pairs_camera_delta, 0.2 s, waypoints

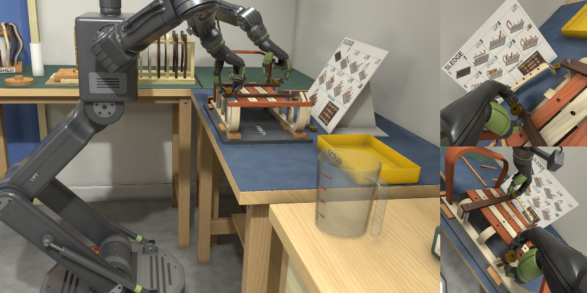R 23 -179 1412, -4 95 32, 88 -12 47, 33, tips 15 23 124, 24 70 125, 7 71 125, -10 40 66, -22 39 59. L 193 -236 1602, -4 94 33, -100 -4 0, 34, tips 15 -22 124, 23 -71 125, 6 -71 125, -10 -40 66, -21 -39 59. Base. Camera 1264, 4 -94 -33

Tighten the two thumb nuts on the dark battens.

R: position x=+0 y=-1 z=-1 rotation rx=+1.7 ry=-34.5 rz=-11.9 grip=+1 thumb thumb_x=+0 thumb_y=+0 thumb_z=+0 index index_x=+0 index_y=+0 index_z=+0 middle middle_x=+0 middle_y=+1 middle_z=+0 ring ring_x=+0 ring_y=+0 ring_z=+0 little little_x=+0 little_y=+0 little_z=+0 | L: position x=+0 y=+1 z=-2 rotation rx=+1.0 ry=-34.6 rz=-12.3 grip=+1 thumb thumb_x=+0 thumb_y=+0 thumb_z=+0 index index_x=+0 index_y=-1 index_z=+0 middle middle_x=+0 middle_y=+0 middle_z=+0 ring ring_x=+0 ring_y=+0 ring_z=+0 little little_x=+0 little_y=+0 little_z=+0 | base forward=+0 left=+0 turn_left=+0.0
